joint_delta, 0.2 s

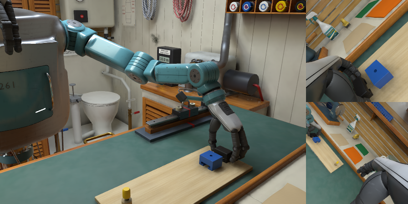R joints 135 40 -78 124 94 -100 84, 409 -129 326, 0 0 -100, 100 0 0, 96, tips 15 -12 123, 21 106 124, 4 106 125. L joints 75 23 -41 49 45 -63 2, 730 269 31, 0 0 -100, -98 17 0, 52, tips 15 -12 124, 24 -80 125, 6 -79 125. Torso joints 240. Camera 1001 -343 391, -62 72 -32, 75 66 1

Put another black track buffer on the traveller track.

L500500500500500500500474t500490500i500512500m500511500
